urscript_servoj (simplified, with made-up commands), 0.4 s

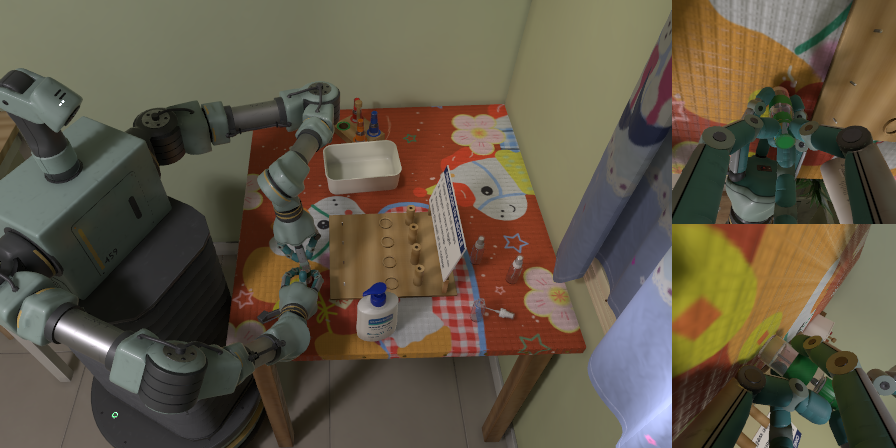R joints 88 0 -129 82 -146 -36 -117, 386 213 22, -36 84 -40, -14 38 92, 27, tips 0 29 103, 17 6 151, -18 4 151. L joints 84 53 -82 136 -136 113 116, 384 217 90, 14 -1 -99, 32 95 3, 12, tips 0 14 145, 12 -6 145, -13 -5 145. Torso joints 251. Base. Camera 828 -375 1102, -32 55 -77, 88 48 -3
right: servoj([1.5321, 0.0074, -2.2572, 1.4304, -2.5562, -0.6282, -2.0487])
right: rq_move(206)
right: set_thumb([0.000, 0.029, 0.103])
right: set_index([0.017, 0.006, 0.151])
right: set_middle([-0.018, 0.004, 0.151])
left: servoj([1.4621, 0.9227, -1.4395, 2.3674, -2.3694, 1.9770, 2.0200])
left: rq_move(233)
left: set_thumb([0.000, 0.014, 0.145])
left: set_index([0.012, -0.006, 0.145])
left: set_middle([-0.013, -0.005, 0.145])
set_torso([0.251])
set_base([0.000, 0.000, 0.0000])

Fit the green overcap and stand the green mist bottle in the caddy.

right: servoj([1.5323, 0.0051, -2.2584, 1.4267, -2.5557, -0.6319, -2.0448])
right: rq_move(177)
right: set_thumb([0.000, 0.028, 0.102])
right: set_index([0.028, 0.015, 0.150])
right: set_middle([-0.028, 0.013, 0.149])
left: servoj([1.4422, 0.9224, -1.4515, 2.3592, -2.3812, 1.9628, 2.0200])
left: rq_move(238)
left: set_thumb([0.000, -0.006, 0.134])
left: set_index([-0.014, 0.008, 0.126])
left: set_middle([0.014, 0.008, 0.126])
set_base([0.000, 0.000, -0.0005])
